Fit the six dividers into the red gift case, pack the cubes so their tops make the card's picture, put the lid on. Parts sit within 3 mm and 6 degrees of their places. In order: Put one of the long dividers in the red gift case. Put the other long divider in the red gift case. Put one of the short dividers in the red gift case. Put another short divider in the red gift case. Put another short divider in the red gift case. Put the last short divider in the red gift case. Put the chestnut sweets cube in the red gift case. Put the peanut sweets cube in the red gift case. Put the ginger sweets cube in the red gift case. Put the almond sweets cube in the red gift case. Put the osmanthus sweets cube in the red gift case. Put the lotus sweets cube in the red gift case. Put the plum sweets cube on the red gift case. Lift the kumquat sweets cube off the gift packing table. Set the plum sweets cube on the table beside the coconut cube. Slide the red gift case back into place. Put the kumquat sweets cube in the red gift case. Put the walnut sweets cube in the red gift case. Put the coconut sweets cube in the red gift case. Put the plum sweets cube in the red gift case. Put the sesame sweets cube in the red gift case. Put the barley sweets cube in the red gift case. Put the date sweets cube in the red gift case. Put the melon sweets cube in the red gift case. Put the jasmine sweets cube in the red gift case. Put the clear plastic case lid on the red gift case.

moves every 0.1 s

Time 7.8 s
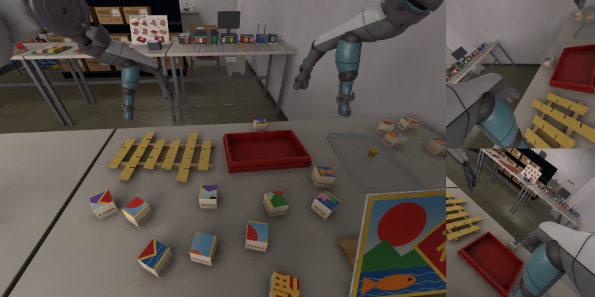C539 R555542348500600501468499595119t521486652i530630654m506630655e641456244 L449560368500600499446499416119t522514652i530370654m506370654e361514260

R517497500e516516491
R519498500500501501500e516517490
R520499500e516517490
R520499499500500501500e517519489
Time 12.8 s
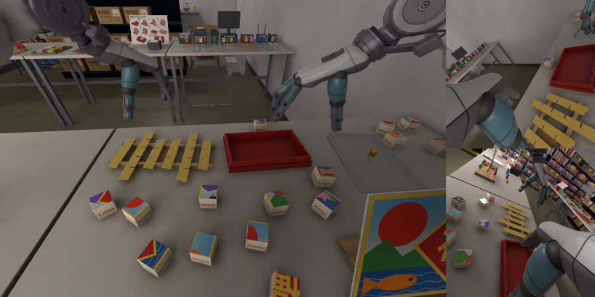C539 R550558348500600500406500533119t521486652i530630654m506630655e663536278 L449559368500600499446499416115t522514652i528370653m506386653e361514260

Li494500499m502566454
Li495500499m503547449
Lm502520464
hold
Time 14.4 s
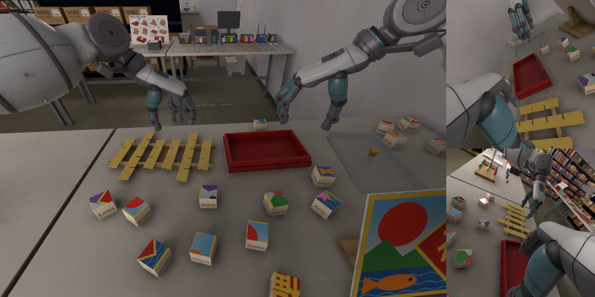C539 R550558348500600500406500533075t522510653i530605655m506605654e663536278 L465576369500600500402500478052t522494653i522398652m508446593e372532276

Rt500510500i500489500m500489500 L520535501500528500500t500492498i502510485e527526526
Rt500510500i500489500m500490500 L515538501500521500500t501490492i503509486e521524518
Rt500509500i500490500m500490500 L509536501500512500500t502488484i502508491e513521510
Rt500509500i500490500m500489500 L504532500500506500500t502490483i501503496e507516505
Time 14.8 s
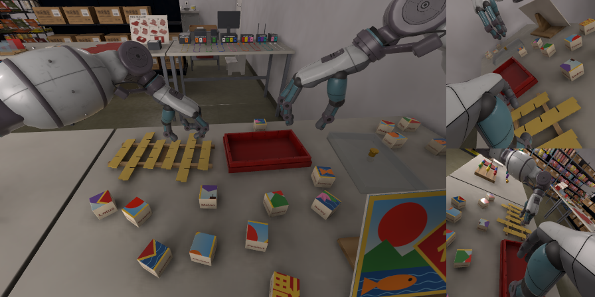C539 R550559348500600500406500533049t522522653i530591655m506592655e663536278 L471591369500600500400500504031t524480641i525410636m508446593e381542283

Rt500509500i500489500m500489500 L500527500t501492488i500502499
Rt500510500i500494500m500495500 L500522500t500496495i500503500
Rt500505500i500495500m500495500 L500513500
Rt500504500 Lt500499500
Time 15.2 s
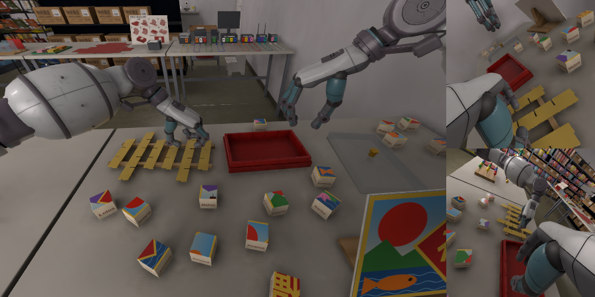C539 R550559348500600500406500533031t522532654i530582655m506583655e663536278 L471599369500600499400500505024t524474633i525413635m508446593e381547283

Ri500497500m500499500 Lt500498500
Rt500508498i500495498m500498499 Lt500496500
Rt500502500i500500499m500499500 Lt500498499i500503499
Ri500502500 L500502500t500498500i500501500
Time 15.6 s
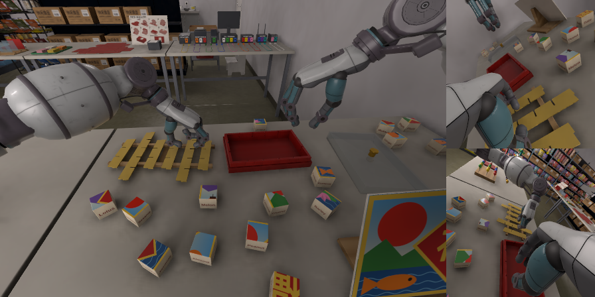C539 R550559348500600500406500533024t522536653i530579654m506581654e663536278 L471598369500600500400500505020t524471633i525415635m508446593e381547283

L500504500t500499499i500502499
L500506500t500499500i500499500
L500506500500500501500
Rm500501500 L500506500
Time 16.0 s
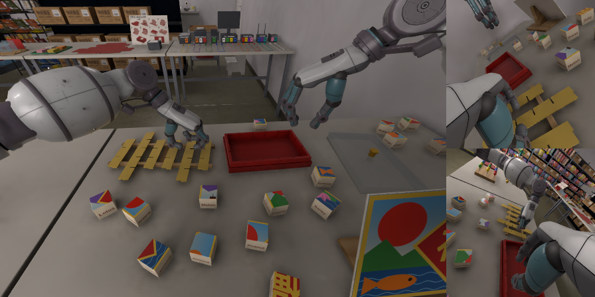C539 R550559348500600500406500533026t521535653i530581654m506581655e663536278 L471601369499600500400499505019t524470633i525414635m508446593e381548283

L500506500
L499506500
L499506500
L500506500
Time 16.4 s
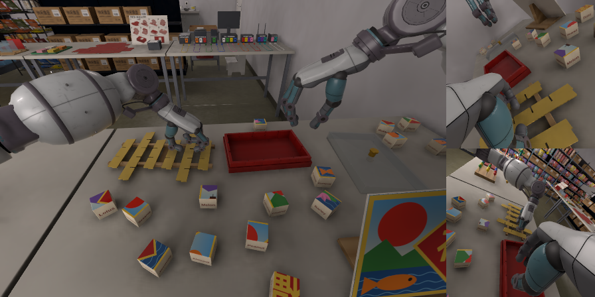C539 R550559348500600500406500533027t521534654i530581654m506582655e663536278 L470603369499600500400499505019t524470633i525414635m508446593e381549283

L500506500
L500506500
L500505500
L500503500
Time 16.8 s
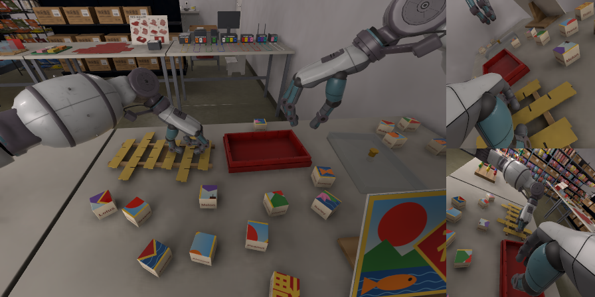C539 R550559348500600500406500533027t521534654i530581654m506582655e663536278 L471605369499600500400499505019t524470633i525414635m508446593e381550283

hold
hold
R511498499499503498500 Lt500497500i500503500
R524496497498506497500 Lt500495500i500504500
R542494494496510496500 Li501504500
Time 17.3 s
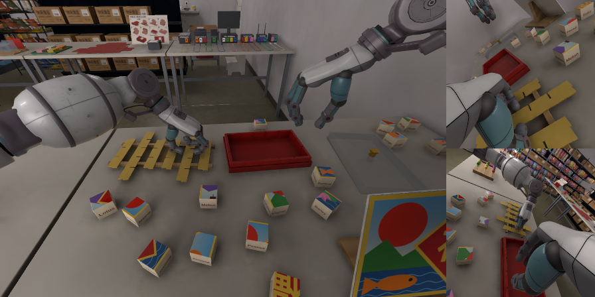C539 R555558347502600499407502537027t521535654i530581654m506582655e664536275 L471605369499600499400499505016t524467633i526417635m508446593e382551283

R554493492494513495500 Li501504500
R561491491493515493500 Lt500498500i501504500
R563491492492515493500 Lt500502500i500501500
R563491492492516493500e510497468 Lt500500499i500502499m500500498
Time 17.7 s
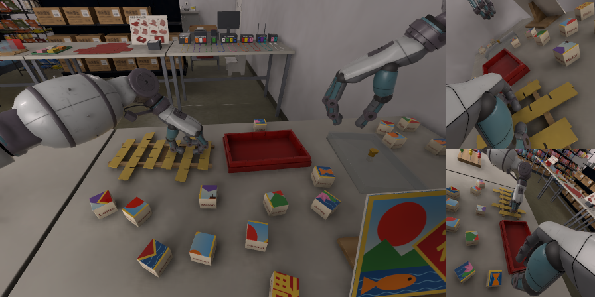C539 R578555344508599489416513553027t521535654i530581654m506582655e670533261 L470605369499600500400499505013t524466634i526419635m508446593e381551283

R564492492492516492500e509498470 L500499500t500497498i500503498m500501496e500495501
R564492491493516492500e507499472 L500490500t501494498i501506498
R565491491493515492500 L501478500m500500496
R565491491493515492500 L503468499500499499500m501500496
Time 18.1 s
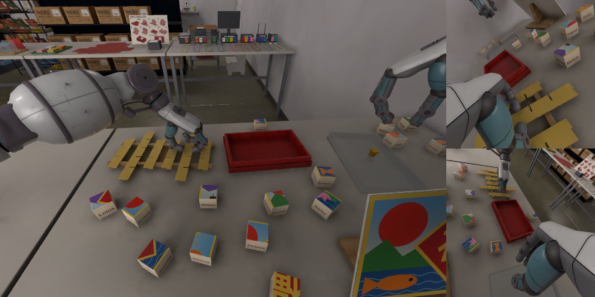C539 R604551339514596477432526568027t521535654i530581654m506582655e673532248 L470601369499600500400499505013t524466633i526420635m508446588e381548283

R565491492492516492500 L508461497501497499500m501500496e497481499
R564492492492516492500 L521462492502491497500m500500496e492481494
R564492492493516492500 L536463486503485494500m500500496e489481492
R564491492493515492500 L547467481504481492500
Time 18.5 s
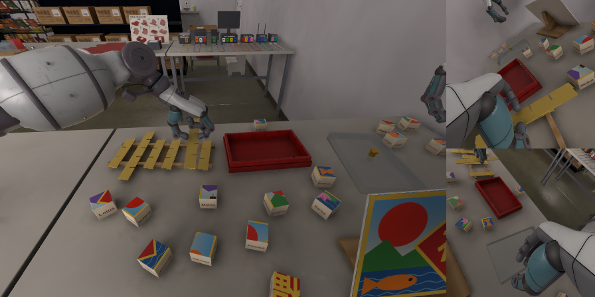C539 R626548336516592465449538577027t521535654i530581654m506582655e674530240 L476588367502600502400502496013t525466633i526420635m509446584e379541282

R559491493492516492500 L551467479505479491500m500500497
R536489499489519493500e498490510 L553468479506478491500
R508489505488522494500e496487522 L552469479506478491500t500495498m500499498
R479490510488519496500e494490532 L549472481505480491500
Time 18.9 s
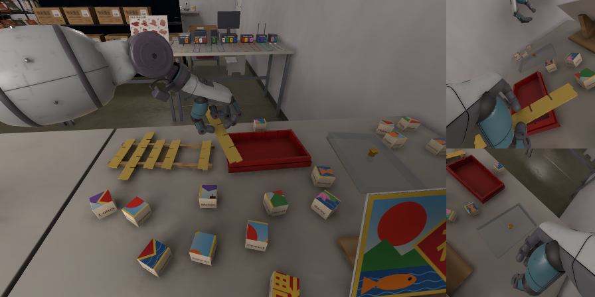C539 R645543333511584448476553581027t521535654i530581654m506582655e674526242 L499574359511599512408515464013t525466633i526420635m509446580e376530280

R461492512490515498500 L544476482505482491500m500498499
R458495512493511500500e492505537 L537480485504485492500e509486505
R467496509495508500500e494500526 L528484489504489494500e508495506
R477497506496505500500e495493516 L520489492502492496500
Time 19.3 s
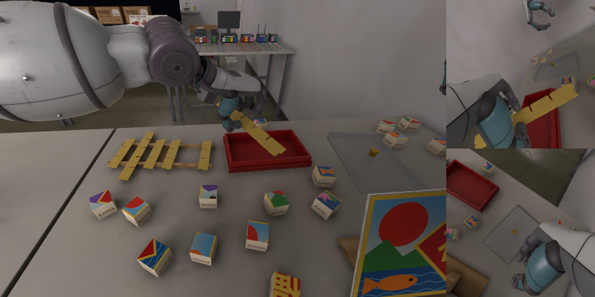C539 R630540337502578437491562578027t521535654i530581654m506582655e671526254 L515565353517596520419525447014t525466634i526420635m509444579e380522281

R481497504497504500500e496491511 L516489493502493497500
R482498504497505501500e496492510 L516491493502493497500
R482498504497505501500e496491509 L516491494502494498500
R481498505497505501500e496492509 L516491494502494498500
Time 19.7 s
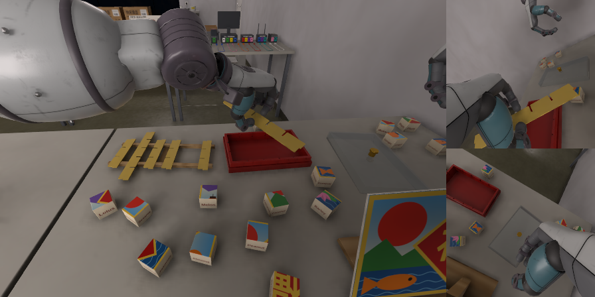C539 R623539338498575434495566575027t521535654i530581654m506582655e669523259 L522561350518595524426530440014t525466634i526420635m509444579e383520284

R482497505498505500500e495493512 L515491494502494498500
R482497504498505500500e495492511 L516491493502494497500
R483497504497504500500e495488509 L516491494502494497500
R483497504497504501500e495479504 L515491494502493497500
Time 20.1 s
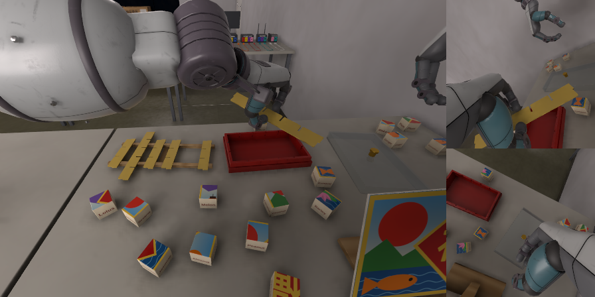C539 R615538340494573432500569573027t521535654i530581654m506582655e668519263 L528557348519594528433534434014t525466634i526420635m509444579e387520287

R483497504497505501500e494471500 L515492494502493498500
R483497504498505501500e493466498 L516492493502494498500
R482498504498505500500e491465499 L516491494502494498500
R475496507497507501500e485455502 L522487491502491496500
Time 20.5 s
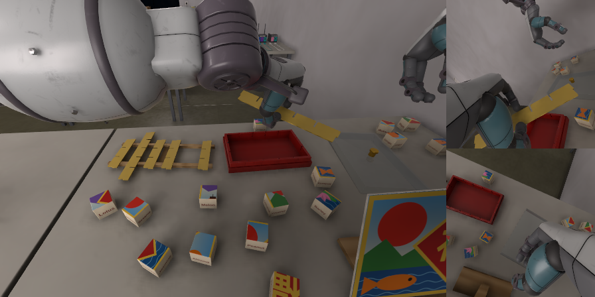C539 R608537342489570429504572570027t521535654i530581654m506582655e664506264 L534554346520593532440538429014t525466634i526420635m509444579e393520291

R463496509494510501500e478450509 L530484488503488495500
R454493512493513501500 L535480486504486495500
R447493513492515501500 L531482488504487496500
R443493513492516501500 L524487490503490497500
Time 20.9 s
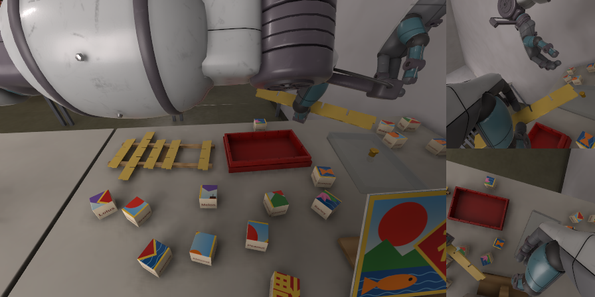C539 R590534346478562425514578561027t521535654i530581654m506582655e654486270 L546546341519590540456544422014t524466634i526420635m509444579e407517298

R442495509492515502500 L513494495501495498500
R448499503493513502500e479483518 L504498498
R464505493496509501500e494498508
R481509487498505501500e504505499
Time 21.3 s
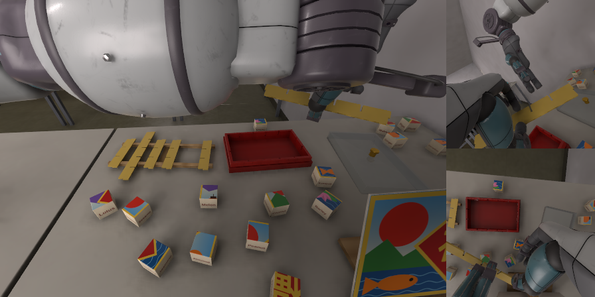C539 R569533347465555424523584550027t522535654i530581654m506582655e645477278 L550545340519589541460546420014t524466634i526420635m509444579e413516299

R494506489
hold
hold
L499500501
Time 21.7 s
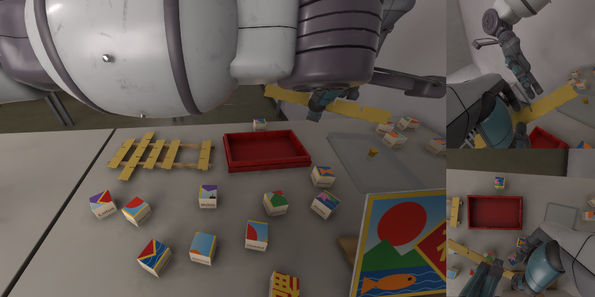C539 R567535344463554424523584549027t522535654i530581654m506582655e646479277 L550545340519589541460546420014t524466634i526420635m509444579e412516300

hold
hold
hold
R501500500
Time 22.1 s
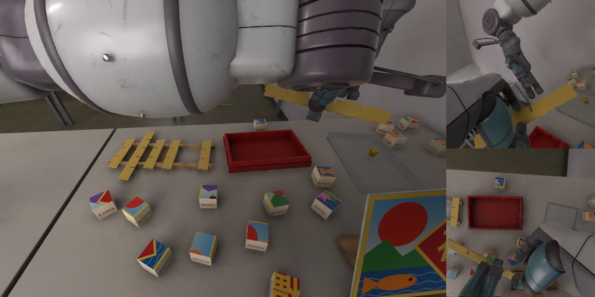C539 R567535344463554424523584549027t522535654i530581654m506582655e646479277 L550545340519589541460546420014t524466634i526420635m509444579e412516299

hold
hold
R500501499t500501500m500499500
R497505493502499502500t500505500i500497500m500496500
R495509488503499503500t500506500i500496500m500495500
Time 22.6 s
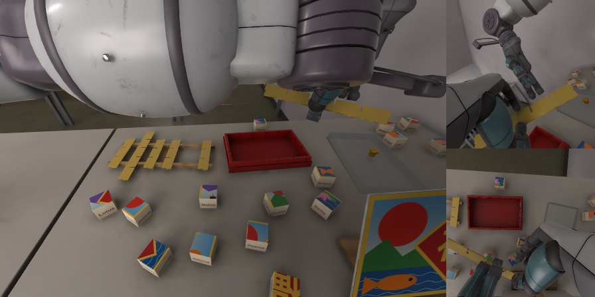C539 R567535344463554425523584549026t522535654i530581654m506581655e647480276 L550545340519589541460546420014t524466634i526420635m509444579e412516299

R493512484502499503500t500506500i500496500m500495500
R493511485501500502500t500505500i500496500m500495500
R493510487t500505500i500496500m500495500
R495508491t500505500i500495500m500495500
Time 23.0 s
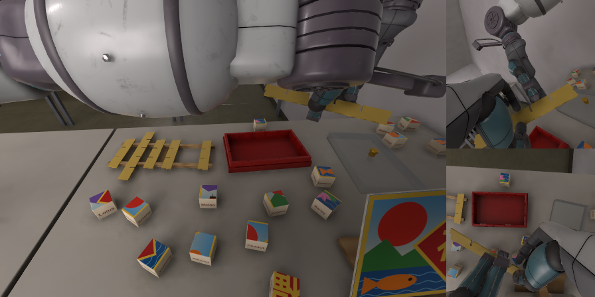C539 R564539338462555426519583552013t522542654i530576654m506575655e651485273 L550545340519589541460546420014t524466634i526420635m509444579e412516299

R497505495t500505500i500495500m500495500
Rt500505500i500495500m500495500
Rt499505500i500495500m500494500
Rt499501499i500495500m500499499
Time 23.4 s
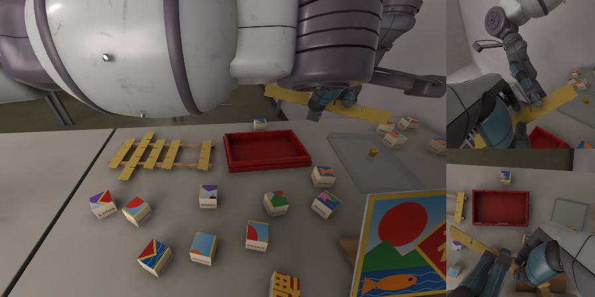C539 R563541336462555426519583552001t522548654i530569655m506568655e652485273 L550545340519589541460546420014t524466634i526420635m509444579e412516299

Ri500495500m500500499
Rt501516495i500493497m500495497
Rt503529489i500486493m500490496
Rt505538483i499480489m501487494
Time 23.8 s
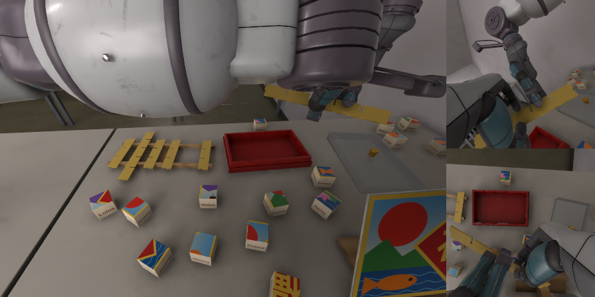C539 R563541336462555426519583552000t521550653i530567654m505568654e652485273 L550545340519589541460546420014t524466634i526420635m509444579e412516299

Rt505535484i499479490
hold
hold
R500499500
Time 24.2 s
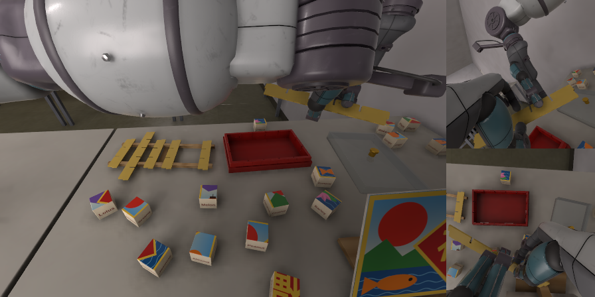C539 R564541336462555426519583552000t523550653i535566654m507568655e652485273 L550544340519589541460546420014t524466634i526420635m509444579e412516299

hold
Lt500497499i500503499
L500500499t499500500i500501500
Lt500501500i500499500
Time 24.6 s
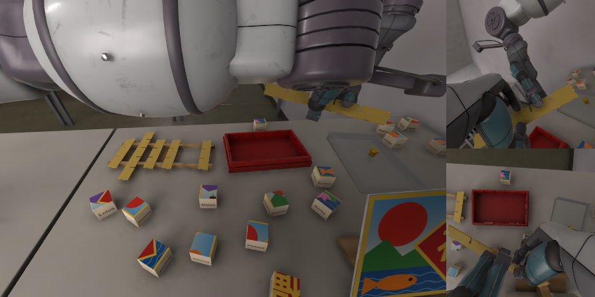C539 R564541336462555426520583552000t523550653i536566654m507568655e652485273 L550544340519589541460546420014t524466634i526420635m509444579e412516299

L500500500
Lt500502500i500498500
R500500500 Lt500502500
L499495498t500504500i499496500e498493498
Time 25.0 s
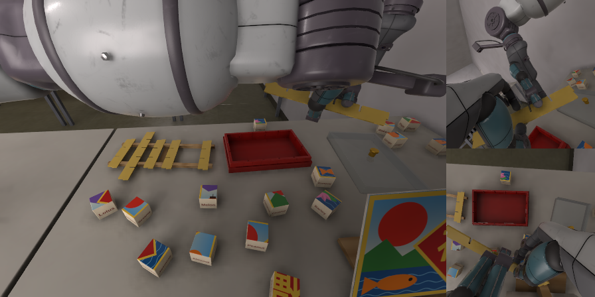C539 R564541336462555426519583552000t523550653i536566654m507568655e652485273 L550544340519589541460546420017t524468633i526418635m509444579e412516299

Rt504535484i493479490m500486493 L497487494t500502500
L491477489500499500500i500497500m500501503
L483473486499496499500i500499500m500501507
R498503504503498499500 L470480490498491499500m500500507e481484488
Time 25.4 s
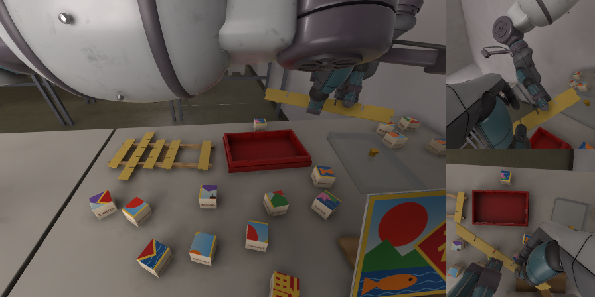C539 R563541336462555426519583552000t521550653i528568654m505567654e652485273 L546537336519589542462546420020t524470633i526414635m509445582e409510297

R495509511508496498500t507534484i501479490 L454497498497485498500m500500508e475492486
R490517521516493496500e497494503 L443512504495481497500m500500506e469503485
R485525530523491494500e491490508 L438518507494479497500m500501505e468508485
R482532535527488493500e488491510 L438520508494479497500e469510485
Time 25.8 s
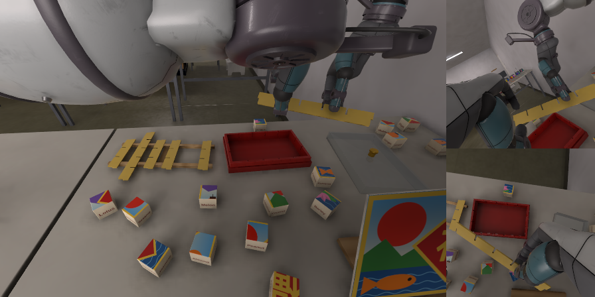C539 R561548344471570435518571568000t522550653i530568654m505567654e649483276 L525539337513591540484542411020t524470633i525414635m509445591e398511291

R481533538529487493500e492494507 L439518507495479498500m500500502e470509484
R482534537530487494500e490494510 L439519507494478498500e471510483
R482534537531487494500e490493510 L439519507494478498500e472510483
R482534537531487494500e489493512 L438518508495478498500e473510481
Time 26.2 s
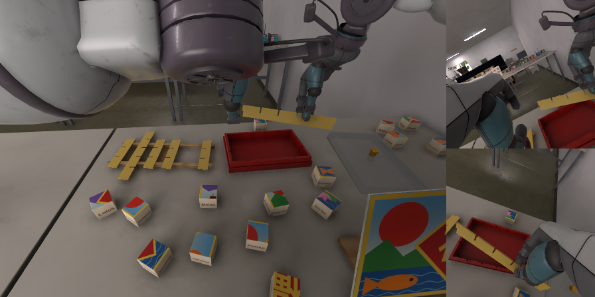C539 R554562361488593464509537593000t522550653i530568654m505567654e644479280 L500546339506593536513535407020t524470633i525414635m509445593e385515284

R481537536531487494500e488498516 L438519507495478498500e473512481
R482537533529488495500e489503519 L438519508494478497500e474511480
R485539528525489496500e491511522 L438519508494478497500e475512480
R490536519518492497500e496518521 L438519508494478498500e476511479
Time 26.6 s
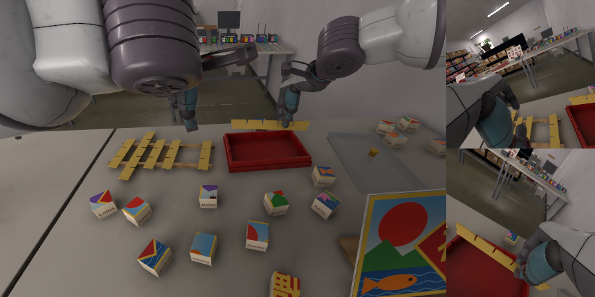C539 R548577377499600500494500600000t522550653i530568654m505567654e639480288 L475553342501595530541527413020t524470633i525414635m509445593e374520276

R495531510510496499500e499518516 L439519508494479498500e477496476
R498520503e501513509 L439518508495479498500e478491475
R500510499 L438517507495479498500e480483473
L438518507495478497500e483489476
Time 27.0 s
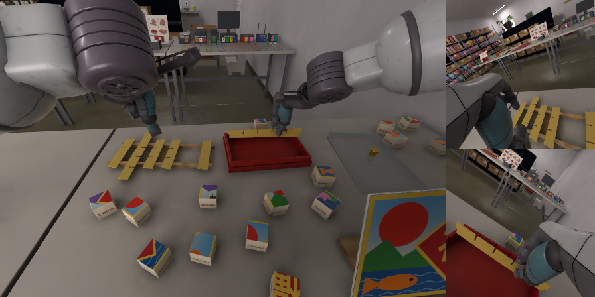C539 R547586379500600509491491599000t522550653i530568654m505567654e638484293 L450561344497597522566519427020t524470633i525414635m509445593e365518265

L438517507494478497500e483496478
L439519508494479497500e487493479
L438519508494479498500e487497482
L438516508495479498500e488503484
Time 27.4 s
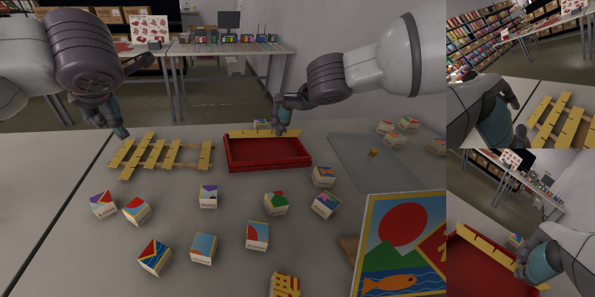C539 R547586380500600509491491599000t522550653i530568654m505567654e638485293 L425568347496599513585511449020t524470633i525414635m509445593e359515257

L438519507495479497500e490508487
Re500500500 L438519508495479497500e493496488
L438518508495479498500e496496492
L441519507495480498500e495503493
